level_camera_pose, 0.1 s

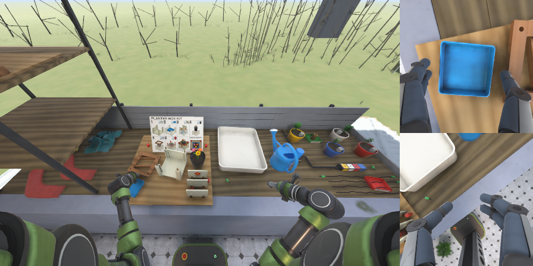R 390 672 258, 18 91 37, 83 6 -55, 50, tips 0 -34 145, 12 33 146, -12 33 146. L -453 868 367, -33 94 10, 31 0 95, 126, tips 0 74 145, 12 -73 147, -12 -73 147. Base. Head 0 46. Camera 928, 0 72 70, 100 0 0
R597668314518591537583506445050t500500500i500500500m500500500 L387717342467594510531500595126t500500500i500500500m500500500 B500500500 E500500

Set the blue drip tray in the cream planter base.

L387723342467594511531500595126
